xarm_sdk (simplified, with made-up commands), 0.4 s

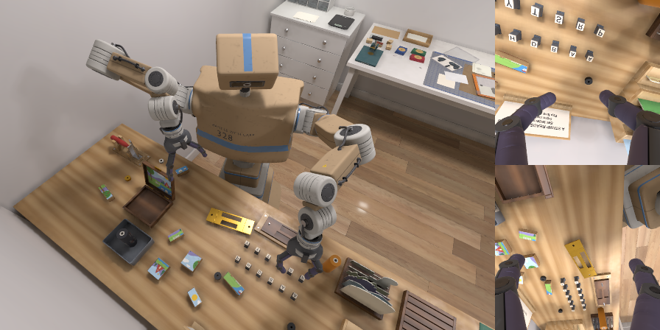R 308 -139 244, 11 17 -98, -85 53 0, 126, tips 0 -74 146, 0 74 147. L 564 276 192, 33 0 -94, 1 100 0, 54, tips 0 35 146, 0 -35 146. Base. Camera 751 152 945, -57 -10 -81, -21 98 3
right.set_servo_cartesian([308.3, -139.4, 244.2, -179.9, 11.4, -122.3])
right.set_gripper_position(850)
right.move_thumb(0.0, -74.4, 146.1)
right.move_index(0.0, 73.6, 146.7)
left.set_servo_cartesian([564.3, 276.4, 191.6, -180.0, 19.5, 179.6])
left.set_gripper_position(362)
left.move_thumb(0.0, 35.5, 145.9)
left.move_index(0.0, -34.8, 146.4)
base.move(0.0, 0.0, 0.0)

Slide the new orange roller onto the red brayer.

right.set_servo_cartesian([308.8, -140.8, 243.9, -180.0, 11.5, -122.3])
left.set_servo_cartesian([564.7, 275.0, 191.5, -180.1, 19.5, 179.6])
left.set_gripper_position(363)
left.move_thumb(0.0, 35.8, 145.9)
left.move_index(0.0, -35.6, 146.5)
base.move(-0.2, 0.3, 0.7)
